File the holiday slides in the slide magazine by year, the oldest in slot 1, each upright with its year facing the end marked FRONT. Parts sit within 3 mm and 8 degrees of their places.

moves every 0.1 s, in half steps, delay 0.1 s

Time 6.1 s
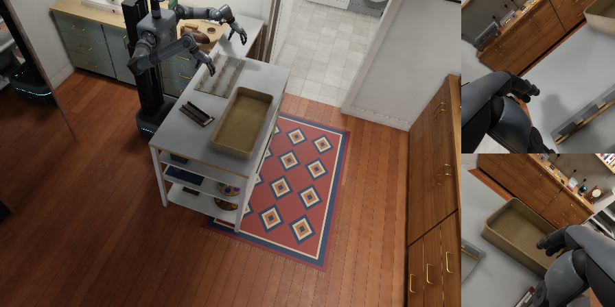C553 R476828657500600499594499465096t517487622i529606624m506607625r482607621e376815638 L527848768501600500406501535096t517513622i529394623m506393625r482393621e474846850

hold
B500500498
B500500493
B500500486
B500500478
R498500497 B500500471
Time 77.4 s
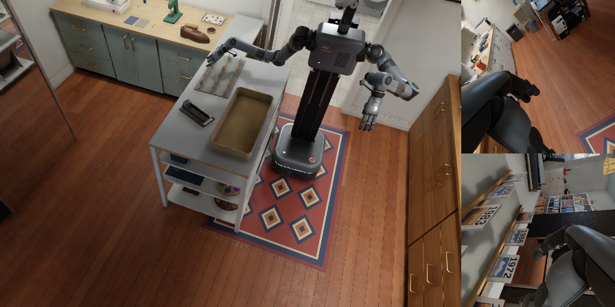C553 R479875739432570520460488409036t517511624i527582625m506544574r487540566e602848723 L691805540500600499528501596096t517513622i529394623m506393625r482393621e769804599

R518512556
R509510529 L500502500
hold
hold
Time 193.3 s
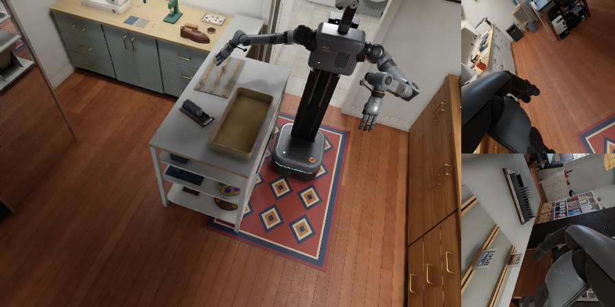C553 R498858720445582514459488410035t516510623i527581624m506543574r487540566e617827752 L691805540500600499528501596096t517513622i529394623m506393625r482393621e769804599

R525558584e528528477
R520574572502498500500e520518484
R516574555
R510562537
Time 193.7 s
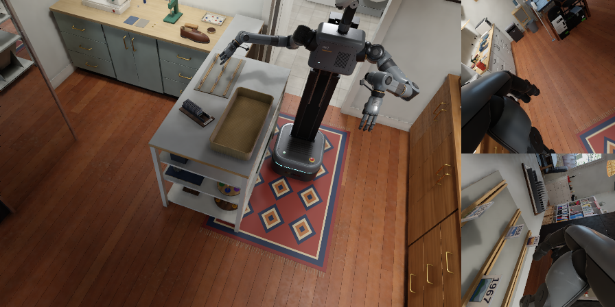C553 R503871737443581514462489408035t516510623i527581624m506543574r487540566e625833748 L691805540500600499528501596096t517513622i529394623m506393625r482393621e769804599

R506540521
R503518508
hold
R500502498
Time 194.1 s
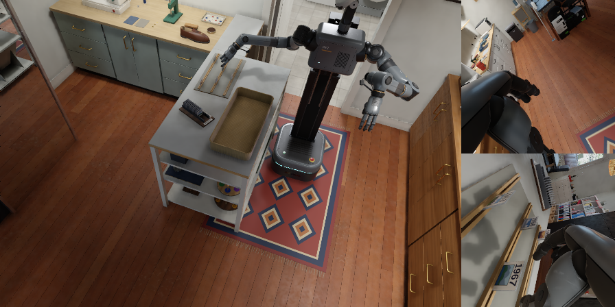C553 R504878741443581514462489408035t516510623i527581624m506543574r487540566e625834747 L691805540500600499528501596096t517513622i529394623m506393625r482393621e769804599

hold
R500510500
R500522500
R500530498500502500500
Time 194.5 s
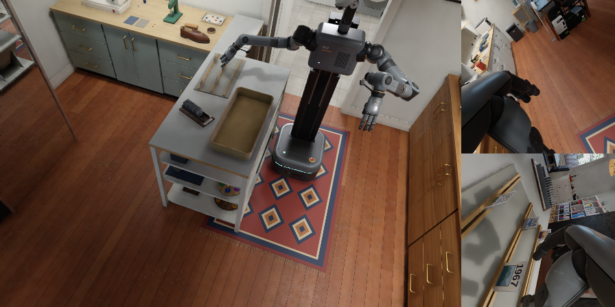C553 R504879741443581514462490408035t516510623i527581624m506543574r487540566e625834747 L691805540500600499528501596096t517513622i529394623m506393625r482393621e769804599

R500532500
R500526500
hold
hold
